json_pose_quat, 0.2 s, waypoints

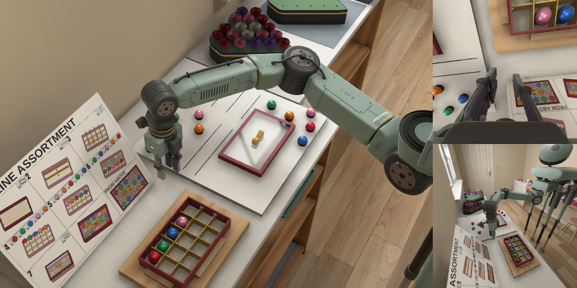R 781 207 96, -1 0 -100, 14 99 0, 32. Base. Camera 221 900 1183, 34 -57 -75, -86 -51 0
{"arm": {"position": [0.781, 0.207, 0.096], "rotation": [0.003, -0.071, -0.997, -0.001], "gripper": 0.032}, "base": [0.000, 0.000, 0.000]}

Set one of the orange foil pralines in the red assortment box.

{"arm": {"position": [0.819, 0.173, 0.096], "rotation": [0.003, -0.036, -0.999, -0.001]}}
